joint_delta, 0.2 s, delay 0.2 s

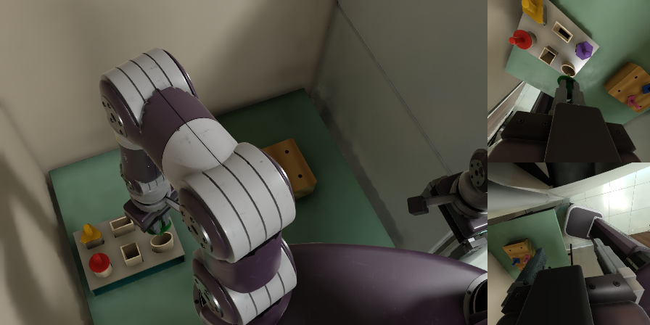R joints -14 4 26 146 0 3 79, 229 -147 314, 0 0 -100, -91 -42 0, 94. L joints 41 9 73 93 2 6 10, 248 353 182, 0 0 -100, 80 -60 0, 12. Torso joints 884. Base. Camera -141 208 1175, 48 -1 -88, 7 -100 5

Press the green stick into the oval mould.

R500500500500501500498500 L497579535422524466471488 B500500500
